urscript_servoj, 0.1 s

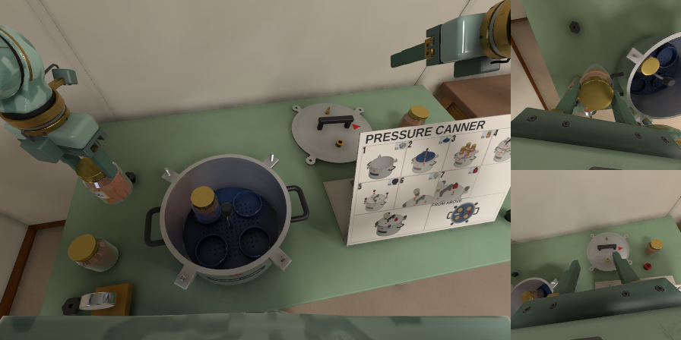R joints 70 66 -47 127 89 -91 -112, 514 -272 392, 71 18 -69, 24 -97 0, 60. L joints 84 69 -78 126 125 -114 -97, 379 297 257, 0 0 -100, -20 -98 0, 55. Torso joints 354. Base. Head 0 56. Camera 132 0 618, 56 0 -83, 0 -100 0
servoj([1.2243, 1.1562, -0.8155, 2.2156, 1.5543, -1.5806, -1.9548]) # right
rq_move(116) # right
servoj([1.4736, 1.1971, -1.3661, 2.1977, 2.1764, -1.9898, -1.6910]) # left
rq_move(127) # left
set_torso([0.354])
set_base([0.000, 0.000, 0.0000])
set_head([0.0000, 0.9784])

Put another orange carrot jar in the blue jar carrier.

servoj([1.2229, 1.1581, -0.8145, 2.2158, 1.5546, -1.5777, -1.9569]) # right
servoj([1.5607, 1.0452, -1.3949, 2.2414, 2.2607, -2.0489, -1.4944]) # left
rq_move(151) # left
set_base([0.000, 0.000, -0.0003])
set_head([-0.0002, 0.9794])
